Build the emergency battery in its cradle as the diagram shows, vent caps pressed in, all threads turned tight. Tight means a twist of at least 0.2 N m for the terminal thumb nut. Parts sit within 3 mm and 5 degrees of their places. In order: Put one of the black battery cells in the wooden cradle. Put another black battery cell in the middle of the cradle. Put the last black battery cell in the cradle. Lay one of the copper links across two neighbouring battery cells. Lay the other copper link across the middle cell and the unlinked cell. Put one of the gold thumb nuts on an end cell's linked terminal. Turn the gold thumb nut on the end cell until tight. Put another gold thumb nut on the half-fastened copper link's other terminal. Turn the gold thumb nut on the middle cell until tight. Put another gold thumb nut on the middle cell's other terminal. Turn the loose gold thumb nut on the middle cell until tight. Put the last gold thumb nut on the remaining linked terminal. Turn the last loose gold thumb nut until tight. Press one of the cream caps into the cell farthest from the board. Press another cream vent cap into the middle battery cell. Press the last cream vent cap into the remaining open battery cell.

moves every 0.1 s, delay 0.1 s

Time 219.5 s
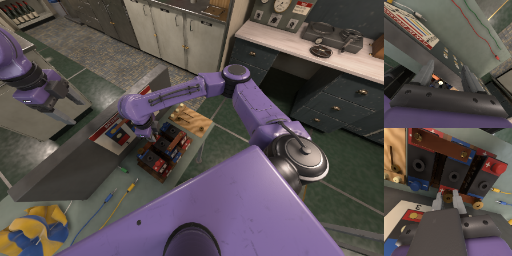C562 R454631313500600500469500405026e533574341 L402587315500600500502500600066e376545236 E473562

R501500500501575500500e499478501
R501500500501575500500
R501500500501575499500e498475499
R501500501500574499500
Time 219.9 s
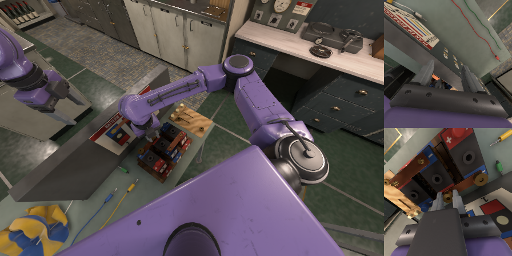C562 R455632312500600500406500465025e533566341 L402587315500600500502500600066e376545236 E473562

R501500501500575499500e497475497
R501500501500575499500e496475496
R501500501500575499500
R501500501500574499500e495474494
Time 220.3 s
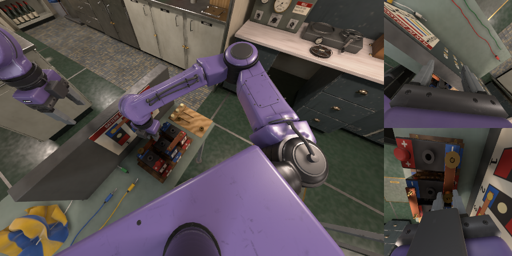C562 R454631313499600500414500551025e532557340 L402587315500600500502500600066e376545236 E473562

R501500500500574499500
R501500500500575499500e492475491
R501500500500575499500
R501500500500575499500e493474489
